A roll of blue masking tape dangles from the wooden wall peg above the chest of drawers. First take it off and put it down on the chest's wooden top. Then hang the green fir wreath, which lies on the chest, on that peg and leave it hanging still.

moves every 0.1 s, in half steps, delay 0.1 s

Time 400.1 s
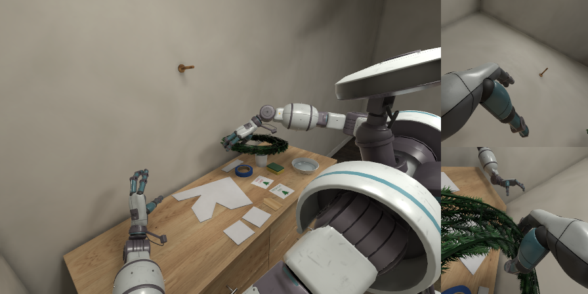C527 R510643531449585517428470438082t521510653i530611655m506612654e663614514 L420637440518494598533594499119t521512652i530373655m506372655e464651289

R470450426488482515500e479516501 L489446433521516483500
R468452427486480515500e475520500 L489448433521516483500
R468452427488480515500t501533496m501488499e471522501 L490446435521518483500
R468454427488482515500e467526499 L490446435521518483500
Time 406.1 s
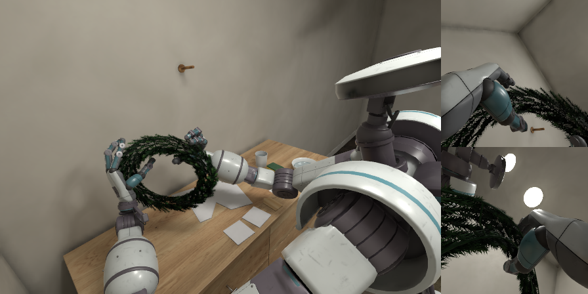C527 R462591425462474411563423495081t522509653i530611655m506611654e566661465 L420591427539448576567573516104t522503653i530379656m506378655e460647293

Lt500496500m500505500
Lt500496500m500505500
Lt500497500m500505500
Rt498533496 Lt500497500m500505500
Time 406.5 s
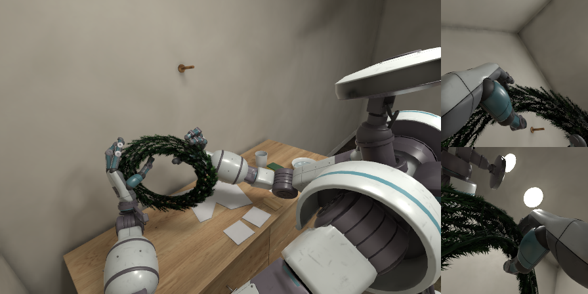C527 R462591425462474411564423495081t522509653i530611655m506611654e565661465 L420591427539448576567573516099t522498654i530373654m506385654e460647293

Lt500497500m500505500
Lt500497500m500505500
Lt500497500m500505500
Lt500497500m500505500
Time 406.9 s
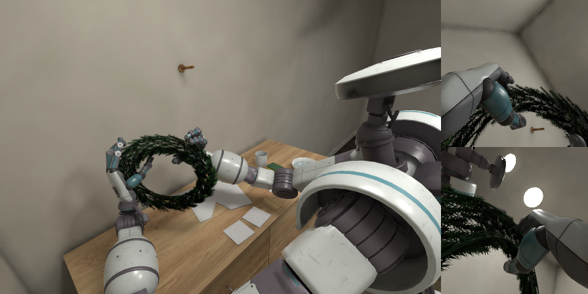C527 R462591425462474411564423495081t522509653i530611655m506611654e565661465 L420591427539448576567573516092t522495654i530373654m506391654e460647293

Lt500497500m500505500
Lt500497500m500505500
Lt500497500m500499500
R500498500499500504500 Lt500496500i500503501m500502500
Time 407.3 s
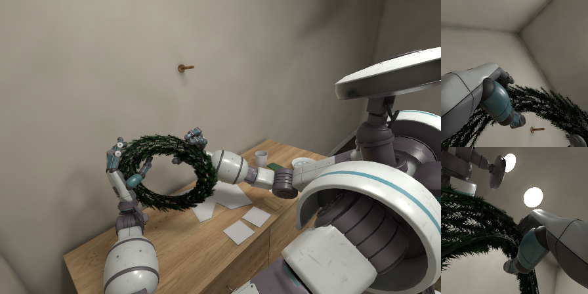C527 R462591425462474411563423495081t522509653i530611655m506611654e565661465 L420591427539448576567573516087t522492654i530373654m506396655e460647293

Lt500484499i500511503m500506499
R501500498501500502500 Lt501473497i500519504m500511498
Lt502471497i500519504m500513498
R502498501 Lt502470496i499518502m500515497
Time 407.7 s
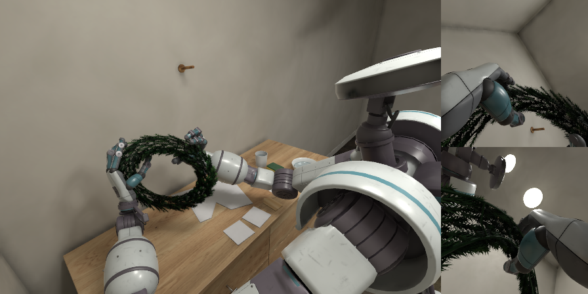C527 R462591425462474411564423496081t522509653i530611655m506611654e565661465 L420591427539448576567573516080t521487653i530379656m506396654e460647293

Lt502470496i499518502
Li499516502
Lt502469496
hold
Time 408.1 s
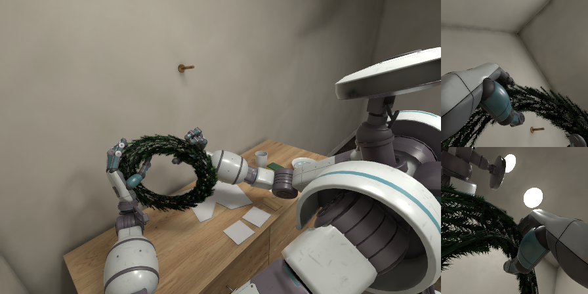C527 R462591425462474411564423496081t522509653i530611655m506611654e565661465 L420591427539448576566573516077t521487653i530382657m506397654e460647293

R500500500500500500500t498525498i499484500m501492500
Rt499508500i500495500m500497500
Rt500499500i500501500m500501500
hold
Ri500501500m500501500
Rt500501500m500501500
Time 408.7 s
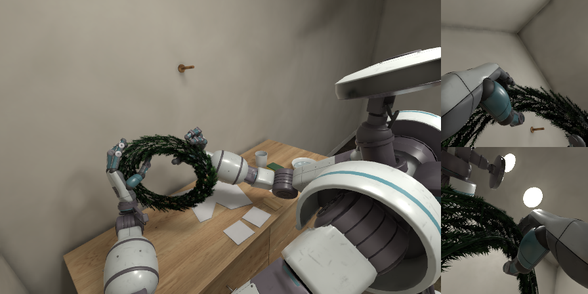C527 R462591425462474411564423496086t522506653i530613654m506613654e565661465 L420591427540448576566573516077t521487653i529382657m505397654e460647293

Rt500498500i500503500m500503500
Rt499493500i500507500m500507500
Rt499487500i500510500m500510500
Rt499487500i499507501m500511500
Rt500491500i499505500m500509500
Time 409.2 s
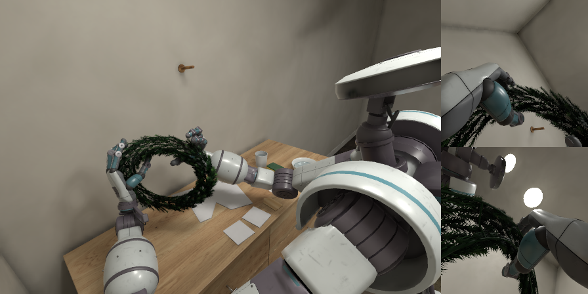C527 R462591425462474411564423496105t522496653i530623655m506621655e565661465 L420591427540448576566573516077t520487653i529382657m505397654e460647293

Ri500504500m500504500
R502500501 Lt504469495i499514501m501513498
R502500507i500502499m500498500
R504500518i500499500
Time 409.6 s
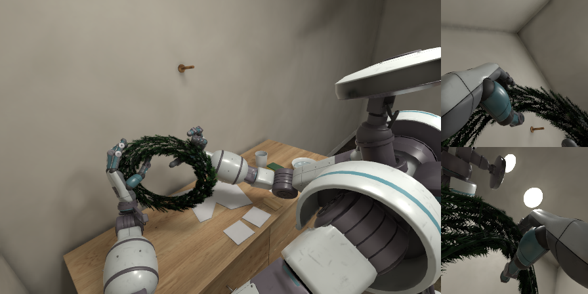C527 R462591425462474411564423496116t522490653i530627654m506627655e565661465 L420591427540448576566573516077t520487653i529383656m506397654e460647293

R508500533
R510502546
R512502557
R514502564
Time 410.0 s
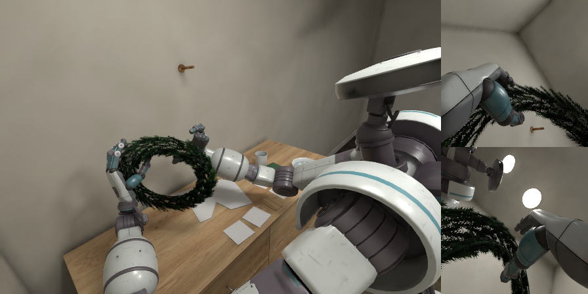C527 R464592433462474411564423496115t522490653i530625655m506626655e567660468 L420591427540448576566573516076t521486653i529383656m506397654e460647293

R515504568501504498500
R520508565501508496500
R527516561500512492500
R532522558499518487500
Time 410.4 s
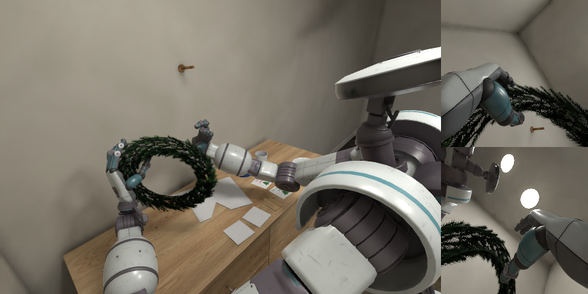C527 R468593448458475413562422493115t522490653i530625655m506626655e571658474 L420591427540448576566573516076t521486653i529383656m506397654e460647293

R539528554498524483500
R542530553499528481500
R542534551499530479500
R543532549499530479500
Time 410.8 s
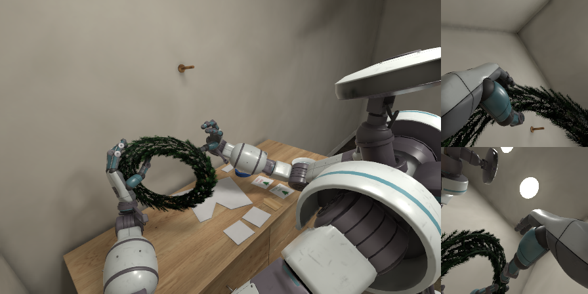C527 R475600460440482422548414483115t522490653i530625655m506625655e589664480 L420591427540448576566574516076t521486653i529383656m506397654e460647293

R543534549499530479500
R540534550499530479500
R540534550499530481500
R541532548499530481500
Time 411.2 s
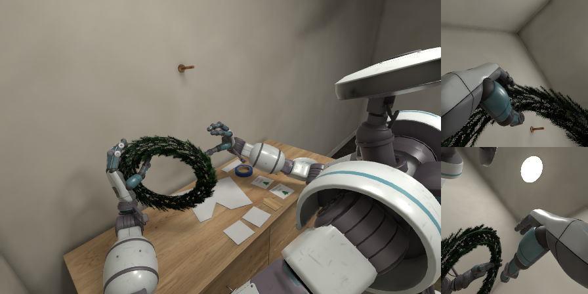C527 R484609473420494441526407473115t522490653i530625655m506625655e619670486 L420591427540448576566574516076t521486653i529383656m506397654e460647293

R541534548499530479500 L505494505501498498500
R539534548499530479500 L511486513499496498500
R539532548499530479500 L518478526499492498500
R541532548501530480500 L526468536499488496500
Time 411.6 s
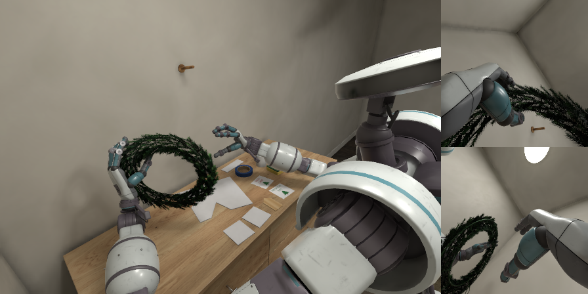C527 R491616483410506458507405470115t522490653i530625655m506625655e635669488 L421590429538449577566573517076t521486653i529383656m506397654e460647293

R540532550501530480500 L533460546497484495500e505524528
R540532550502530478500 L539452554497482497500
R539532548502530478500 L544446559497480497500
R539530548502530478500 L547444564497480497500
